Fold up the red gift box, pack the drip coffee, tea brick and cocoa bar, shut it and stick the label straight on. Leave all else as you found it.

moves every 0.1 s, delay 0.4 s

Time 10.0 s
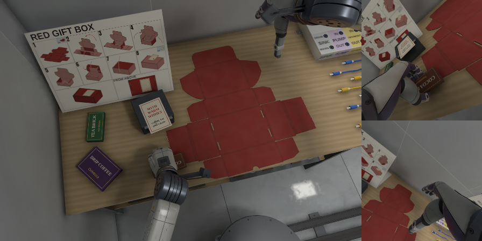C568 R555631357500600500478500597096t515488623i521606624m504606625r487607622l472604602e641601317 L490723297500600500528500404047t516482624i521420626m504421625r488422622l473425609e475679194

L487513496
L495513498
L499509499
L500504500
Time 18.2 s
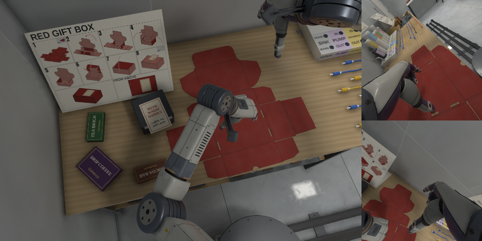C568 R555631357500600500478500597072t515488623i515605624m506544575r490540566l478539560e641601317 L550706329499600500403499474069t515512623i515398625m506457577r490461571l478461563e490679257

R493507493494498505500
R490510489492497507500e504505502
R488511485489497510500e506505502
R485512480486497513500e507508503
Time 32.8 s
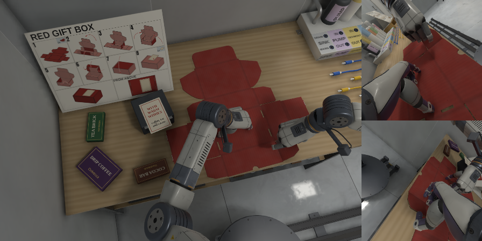C568 R592719314517598506405518476028t516518606i516577608m506544574r490540566l479539560e683672299 L551727329501600502403502474068t515512622i515401625m506457574r490460566l479461560e493686252

R480504498493500522500t499496501
R481506498493500521500t500495501
R483509499493500521500t500494501
R484509499493500521500t501495501
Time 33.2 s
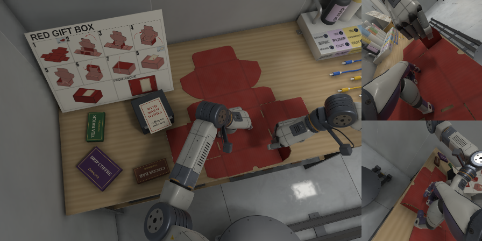C568 R583715311495600499404495474024t515522604i516577608m506544574r490540566l479539560e685676295 L551727329501600502403501474068t515511622i515400625m506457574r490460566l479461560e493686252

R485510499494501520500
R485513499496501517500t501497500
R485518499497500510500e491515488
R487520499
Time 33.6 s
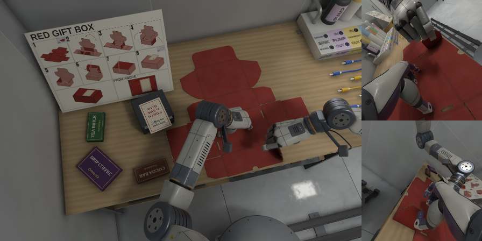C568 R576716310469595492409468475028t515518606i516577608m506544574r490540566l479539560e686683288 L551727329501600501403501474068t515511622i516400625m506457574r490460566l479461560e493686252

R490520500
R493518500
hold
R499505502
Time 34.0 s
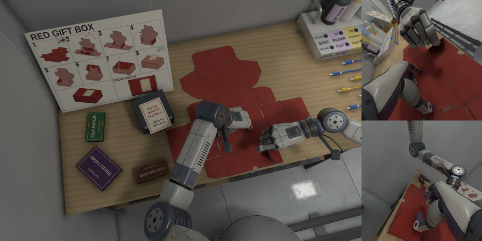C568 R570720308452587487416450478030t515516607i516577608m506544574r490540566l479539560e682689283 L551727329501600501403501474068t515511622i516400625m506457574r490460566l479461560e493686252

R501497502500500498500t501500499
R504490503501500496500t501500499
R508483505502500492500t501500499
R512481506503500488500 Li500509502
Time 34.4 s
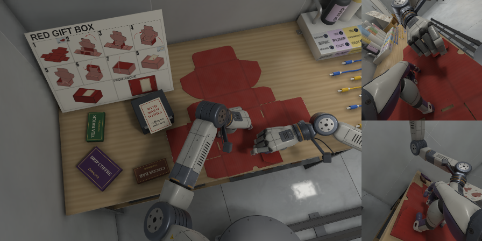C568 R568725308452587487416450478030t515515607i516577608m506544574r490540566l479539560e681690283 L551727329501600501403501474068t515511622i515400625m506457574r490460566l479461560e493686252

R516483508504501485500
R519487508504500484500
R522492509504500485500t499500500
R521495508503500487500
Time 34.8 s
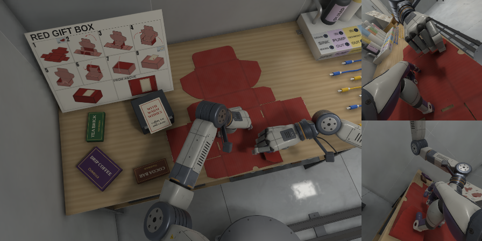C568 R571721308458590489413457477029t516516607i516577608m506544574r490540566l479539560e683686287 L551727329501600501403501474068t515511622i516400625m506457574r490460566l479461560e493686252

R514498506
R506500504500500496500 Li501508502
R500502503
hold
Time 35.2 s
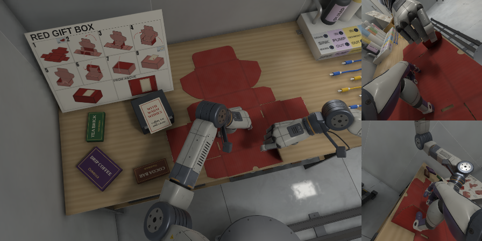C568 R579716310477597495406476475029t516516607i516577608m506544574r490540566l479539560e687678292 L551727329501600501403501474068t515511622i515400625m506457574r490460566l479461560e493686252

Li500507501
hold
Li500506501
hold
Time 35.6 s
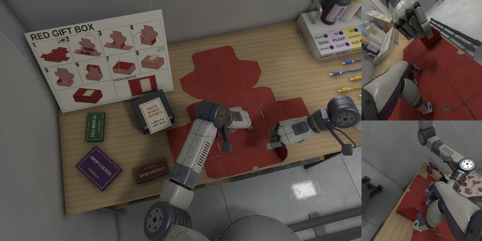C568 R582715311482598495405481475029t516516607i516577608m506544574r490540566l479539560e688677293 L551727329501600501403501474068t515511622i515400626m506457574r490460566l479461560e493686252

Li500507502
hold
Li501508502
hold
hold
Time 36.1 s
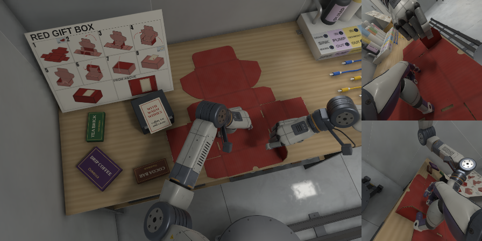C568 R582715311482598495405481475029t516516607i516577608m506544574r490540566l479539560e688677293 L551727329501600501403501474068t515511622i515400625m506457574r490460566l479461560e493686252

hold
Li500507501
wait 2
R501503503500500498500t501502500i501496500
R502505504501500497500t501505500i501495500
R503506505501500495500 Li501509502
R503506505501500495500t500505500i500495500
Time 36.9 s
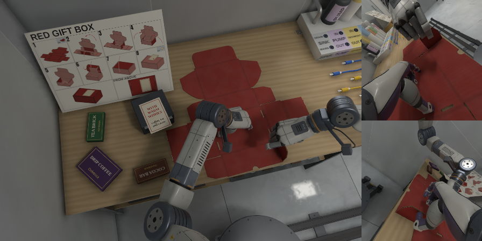C568 R582715311482598495405481475029t516516607i516577608m506544574r490540566l479539560e688677293 L551727329501600501403501474068t515511622i515400625m506457574r490460566l479461560e493686252

R503506505501500495500t500503500i500495500
R504506505501500495500i500495500
R504506505501500495500i501495500 Li500509502
R503506505500500495500t501503500i501495500
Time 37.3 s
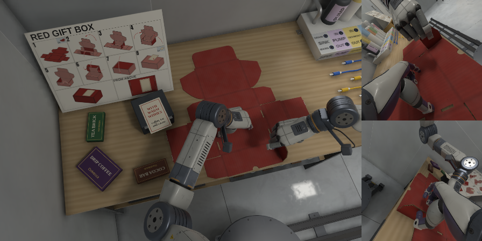C568 R583717312486599497404485475023t516521607i517572608m506544574r490540566l479539560e687676293 L551727329501600501403501474068t515511622i515400625m506457574r490460566l479461560e493686252

R503507505501500495500t501504500i501495500
R503506506501500495500t501504499i500495500
R504506505501500495500t500504499i500495500
R504506505501500496500t500504500i500495500
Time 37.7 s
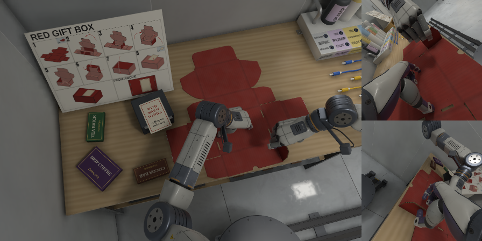C568 R585718313492600498404492475017t516523607i517566608m506544574r490540566l479539560e687676295 L551727329501600501403501474068t515511622i515400625m506457574r490460566l479461560e493686252

R502505504500500497500t500503500i500495500
Rt500504500i500495500
Rt500504500i500495500
Rt500504500i500495500
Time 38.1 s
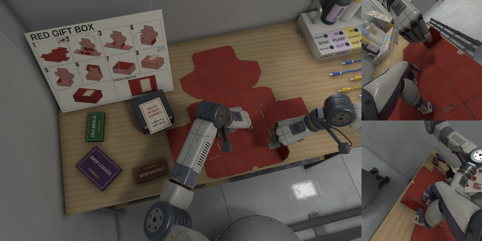C568 R586720314498600500403498475009t517528606i518560608m506544574r490540566l479539560e686675296 L551727329501600501403501474068t515511622i515400625m506457574r490460566l479461560e493686252

Rt500504500i500496500
Rt500504500
Rt501503498i501496497m500500499r500500499l500500499
Rt501509494i502491493m500500497r500500497l500500498 Li501509502
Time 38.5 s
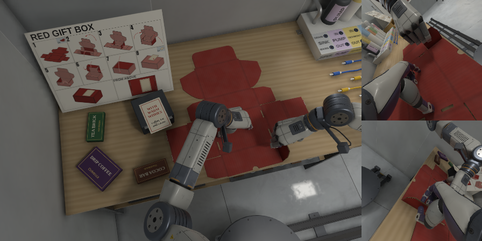C568 R587721314500600500403500475001t517533606i519555608m506544574r490540566l479539560e685675296 L551727329501600501403501474068t515511622i515400625m506457574r490460566l479461560e493686252

Rt502515490i503486489l501500497
Rt502517489i503486489m500500497r500500497
Rt502519489i503484489m500500497r500500497l501501497
R500501502m500500497
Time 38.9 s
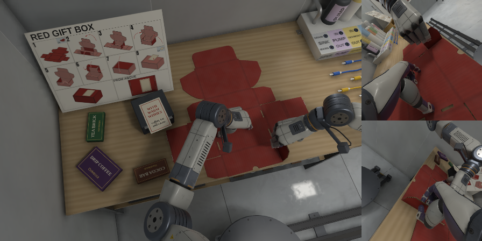C568 R587720314500600500403500475000t517535606i519551607m506544574r490540566l478539559e685675296 L551727329501600501403501474068t515511622i515400625m506457574r490460566l479461560e493686252

Rm500500497r500500497l500500498
R500503503t503519488m500500497r500500497l500500498
R500503504
Rm500500497r500501497l500501498
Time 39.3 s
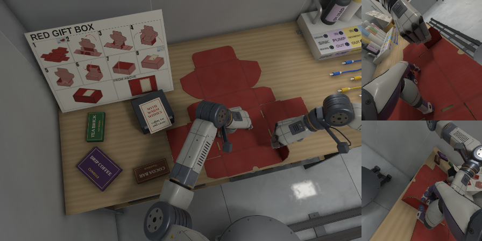C568 R587720314500600500403500475000t517536606i520550607m506545571r490540561l479540555e685675296 L551727329501600501403501474068t515511622i516400625m506457574r490460566l479461560e493686252

hold
Rm500500497l500501498
hold
Rm500500497r500501499l500501499
hold
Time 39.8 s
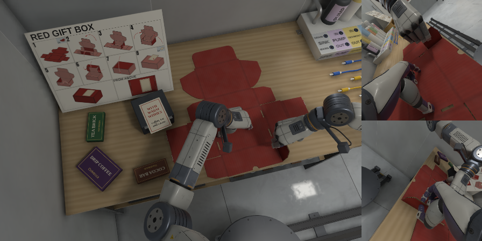C568 R587720314499600500403499474000t517536606i520550607m506545566r490541557l478541552e685675296 L551727329501600501403501474068t515511622i515400625m506457574r490460566l479461560e493686252

hold
Rm500500499r499502499 L497511499
L497503499
L497496499
R502503503 L499490500499501501500
R507503501 L505489500t501502501
R514503500500502499500 L513492501500501500500t502504501i500493499
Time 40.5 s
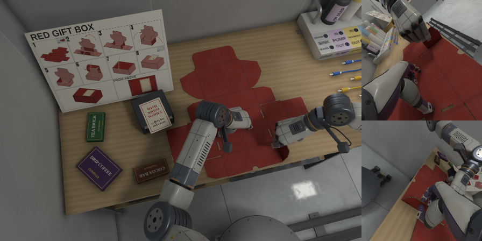C568 R587720314499600500403499474000t517536606i520550607m507545563r490542556l478542551e686675296 L551727328501600501403501474068t515511622i515399625m506457574r490460566l479461560e493686252

R524503499500503500500 L524497501500502500500i499488497
R530503499500504500500 L530499502i499488497
R529503499500504500500 L529500501500502500500
R523503499500504499500 L523500501
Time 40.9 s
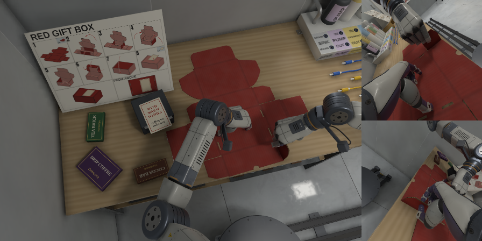C568 R588720315500600500403500475000t518536606i520550607m507545563r490543556l478542551e687674295 L551724328500600500403500475062t514510623i516408627m506457574r490460566l479461560e493685253

R513503499 L512500501500501500500
hold
L500501500
hold
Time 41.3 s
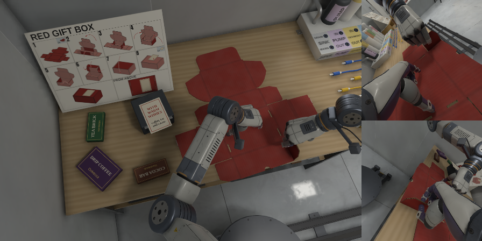C568 R597720315499600500402499479000t517536606i520550607m507545563r490543556l478542551e696672291 L561724329500600500403500477070t515512623i515396624m506457574r490460566l479461560e498686256

hold
hold
hold
hold
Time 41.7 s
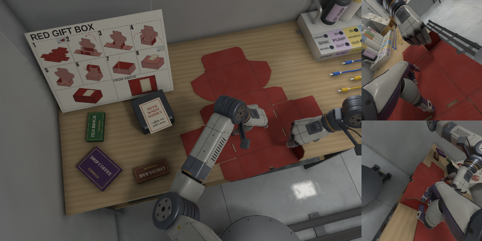C568 R599721314500600500402500481000t517536606i520550607m507545563r490543556l478542551e697671290 L563723329500600500403500478071t515512623i515395624m506457574r490460566l479461560e499686257

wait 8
R501503500500502500500 L500501498500497500500
R501503499500504500500 L499500496500495500500
R500503498500507500500 L499500497500497500500
R499503497500508499500e504498498 L500500501500501500500
R499503497500508499500 L501501504500504500500
R500503498500506500500 L502501504500504500500
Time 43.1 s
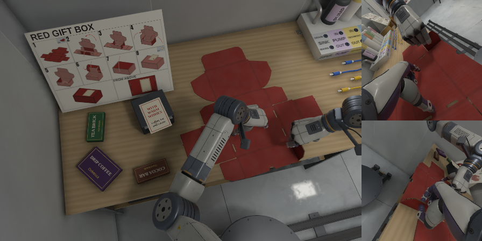C568 R599721314499600500402499482000t517536606i520550607m507545563r490543556l478542551e698671290 L563724328500600500403500476071t515512623i515395624m506457574r490460566l479461560e498687256

R500503498500504500500
R501503499t504518489i504484487
hold
hold
